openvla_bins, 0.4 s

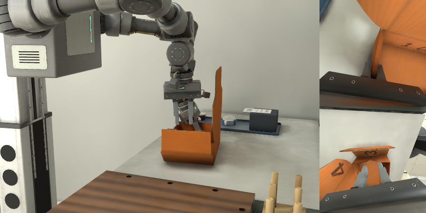R 75 42 1101, 6 96 26, -99 4 10, 30. L 163 110 1369, 45 89 7, -24 19 -95, 9. Base. Camera 410, 0 -98 -20

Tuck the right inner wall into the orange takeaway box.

120 126 107 110 80 104 71 128 128 128 128 128 128 18 128 128 128
